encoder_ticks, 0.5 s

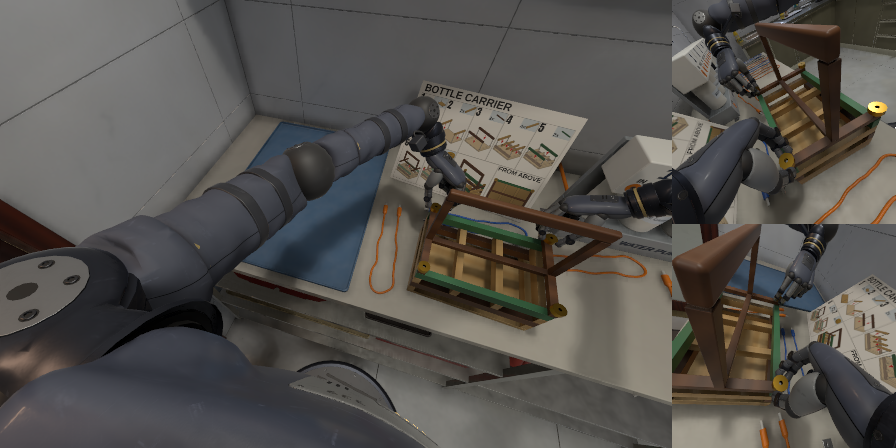R joints 62 27 -30 35 78 -98 -70, 614 -296 133, -27 7 -96, 29 96 -1, 20, tips 15 30 124, 24 65 126, 7 66 125, -10 40 66, -21 39 59. L joints 70 0 -60 32 95 -84 -61, 594 -29 135, -28 0 -96, 2 100 -1, 18, tips 15 -30 124, 24 -63 125, 6 -64 125, -10 -43 56, -22 -42 51. Torso joints 742. Base. Head 25 55. Camera 116 31 643, 52 24 -82, 42 -91 0
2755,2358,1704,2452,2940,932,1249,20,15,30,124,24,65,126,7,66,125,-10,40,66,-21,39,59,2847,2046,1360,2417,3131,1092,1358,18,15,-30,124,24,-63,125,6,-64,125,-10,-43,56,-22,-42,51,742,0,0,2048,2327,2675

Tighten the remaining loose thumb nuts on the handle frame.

2510,2478,1815,2875,2867,1175,1801,1,16,40,122,23,56,124,6,60,124,-10,40,60,-20,39,54,2847,2045,1360,2416,3131,1092,1357,3,14,-40,121,23,-61,124,7,-59,123,-10,-43,56,-21,-41,51,742,0,0,2048,2329,2673
